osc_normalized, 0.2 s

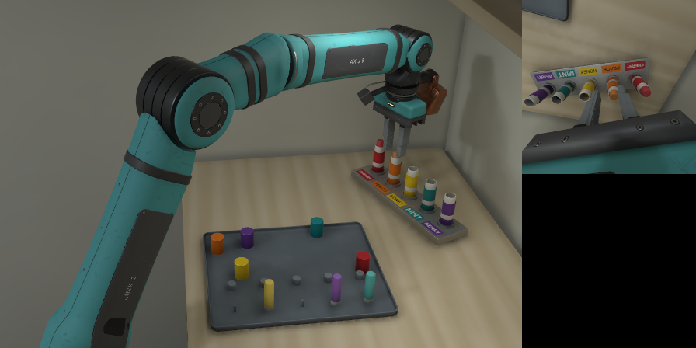R 617 642 120, 0 0 -100, -64 76 0, 31. Camera 486 -692 823, -10 86 -51, 99 12 0

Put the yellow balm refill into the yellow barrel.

[-0.132, -0.243, -0.011, 0.000, 0.000, 0.000, 0.44]
